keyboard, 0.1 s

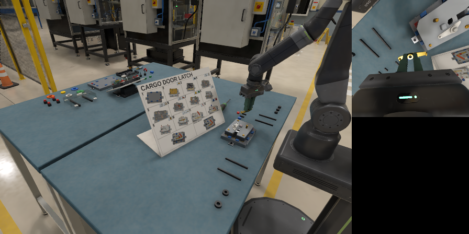R 370 457 858, 0 100 1, -90 1 -43, 15. Base. Camera 553, 1 52 86, 100 -2 0

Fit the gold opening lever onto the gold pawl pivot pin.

> a5 r1 s25 q6 x15
